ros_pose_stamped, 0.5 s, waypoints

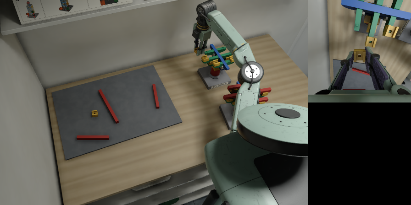R 836 -121 242, 0 1 -100, -98 -19 0, 29. Base. Camera -94 456 1250, 55 -20 -81, -32 -95 1
pose: {position: {x: 0.8356, y: -0.1212, z: 0.2424}, orientation: {x: -0.771, y: 0.636, z: 0.004, w: 0.001}}
gripper: {position: 0.0292}
base: {forward: 0.0000, left: 0.0000, turn_left: 0.000}

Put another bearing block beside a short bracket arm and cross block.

pose: {position: {x: 0.8564, y: -0.1914, z: 0.2288}, orientation: {x: -0.716, y: 0.698, z: 0.001, w: 0.001}}
gripper: {position: 0.0010}
base: {forward: 0.0000, left: -0.0006, turn_left: 0.000}
